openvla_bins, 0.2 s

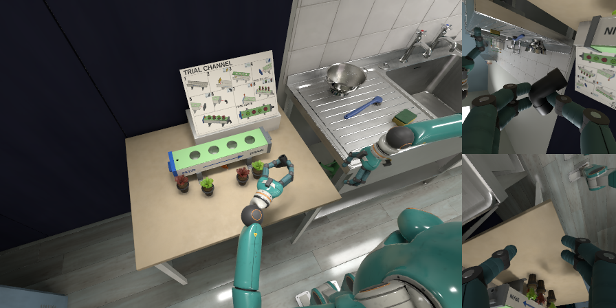R 458 75 908, -30 54 79, -8 81 -58, 64, tips 0 -41 146, 12 40 147, -12 40 147. L 193 36 848, 53 -69 49, -83 -34 44, 20, tips 0 19 144, 12 -19 146, -12 -17 145. Base. Camera 933, -2 -59 -81

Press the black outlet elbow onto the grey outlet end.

128 128 128 128 128 128 129 128 128 128 128 128 128 128 128 128 140 109 149 129 135 100 10 128 128 128 128 128 128 128 128 128 128 128 128
